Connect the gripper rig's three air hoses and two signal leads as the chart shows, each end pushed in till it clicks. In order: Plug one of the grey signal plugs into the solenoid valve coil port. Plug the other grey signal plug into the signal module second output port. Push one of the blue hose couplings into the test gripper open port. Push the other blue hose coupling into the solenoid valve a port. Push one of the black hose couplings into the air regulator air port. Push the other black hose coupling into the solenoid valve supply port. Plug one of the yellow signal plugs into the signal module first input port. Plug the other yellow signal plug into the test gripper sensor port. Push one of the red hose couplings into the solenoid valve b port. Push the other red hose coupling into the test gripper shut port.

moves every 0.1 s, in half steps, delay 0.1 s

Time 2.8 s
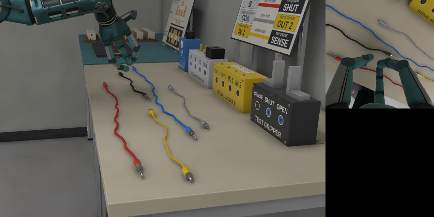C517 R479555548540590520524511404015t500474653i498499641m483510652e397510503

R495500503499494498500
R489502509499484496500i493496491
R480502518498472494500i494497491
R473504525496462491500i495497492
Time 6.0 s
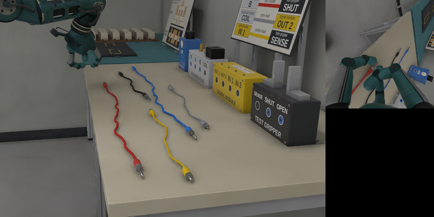C517 R440560578503575566575454548023t500483645i481489599m483510652e399509508

B512500470
R506502501 B518499455
B523499443
B527498435
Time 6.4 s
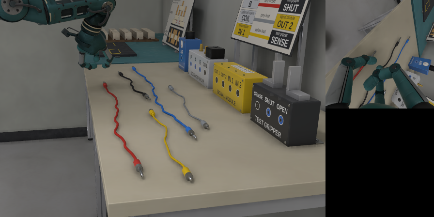C517 R454560574510575566579454540023t500483645i481489599m483510652e405509508

R503500498 B529498430
B530498428
B529498430
B527498434
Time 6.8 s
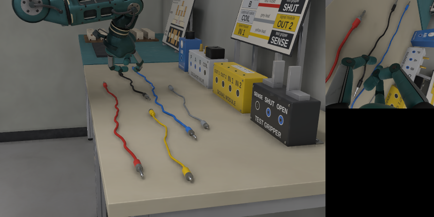C517 R481560561524575562586454523023t500483645i481489599m483510652e419509507

B524499443
R498500501 B519499454
B514499466
B508500481
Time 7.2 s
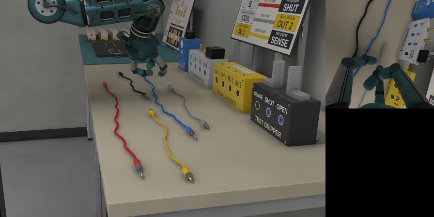C517 R500560547533575557589454508023t500483645i481489599m483510652e430509504

R496498501 B506500497
R495498503 B514500510
B530500521
B544501530
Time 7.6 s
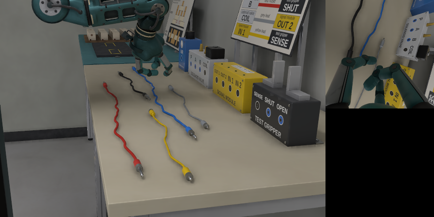C517 R504559547534574557588453508023t500483645i481489599m483510652e435509504

B550501535
B549501533
B540501527
B525500518
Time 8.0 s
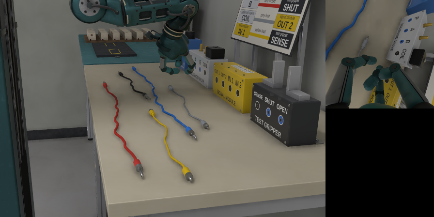C517 R522560560528575560588455516023t500483645i481489599m483510652e454509509

hold
hold
hold
hold
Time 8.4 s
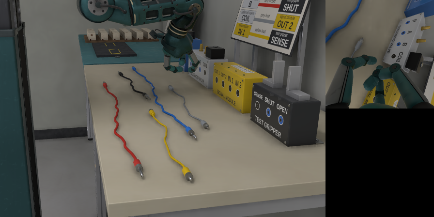C517 R522560563527575561587454519023t500483645i481489599m483510652e460509512

hold
hold
hold
hold
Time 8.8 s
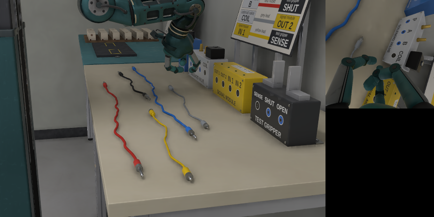C517 R523560563527575561587454518023t500483645i481489599m483510652e460509512

R486496497
R480498494
R486500497
R497500499
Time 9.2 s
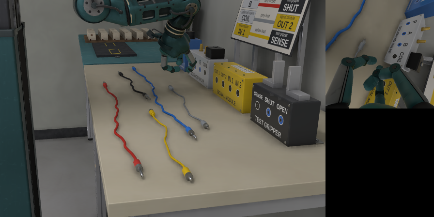C517 R520560562527575561587454518023t500483645i481489599m483510652e458509511

R500500500
hold
hold
R493510493500496500500
R485524484500490500500
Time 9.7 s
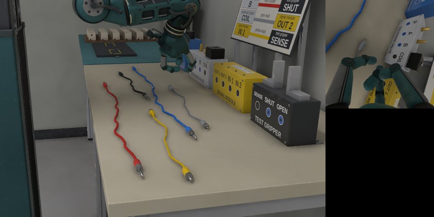C517 R520559562527575561587454518023t500483645i481489599m483510652e457509511

R479532475500488500500
R478534474500486500500
R479534475499486498500
R482528480499490498500
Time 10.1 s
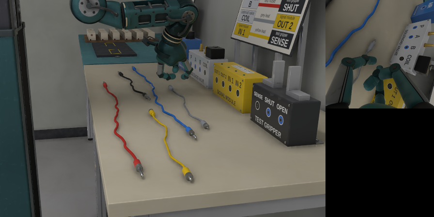C517 R516566557521575563585454526023t500483645i481489599m483510652e455510510

R488516489
R495504496500498500500
hold
hold
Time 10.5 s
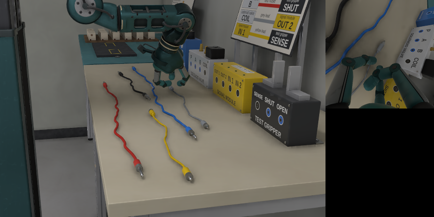C517 R513569555519575564583453530023t500483645i481489599m483510652e453510509

hold
R500504514
R499510527498500501500
R497512535
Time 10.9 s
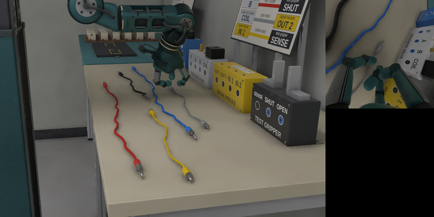C517 R513570557519575564583454530023t500483645i481489599m483510652e454510509

R495512537
R495516529
R498518518
R498516508
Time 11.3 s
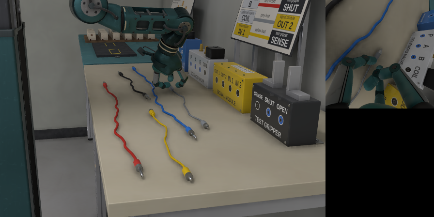C517 R512573564518575563584454530023t500483645i481489599m483510652e455510510

R501512504
R499508503
R500506500
hold
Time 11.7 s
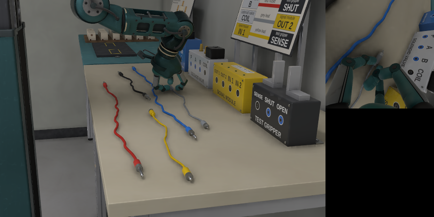C517 R512576565518575563583454530023t500483645i481489599m483510652e456509511

hold
R500500500
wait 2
R500504500
R500506500
R499506498m499500501
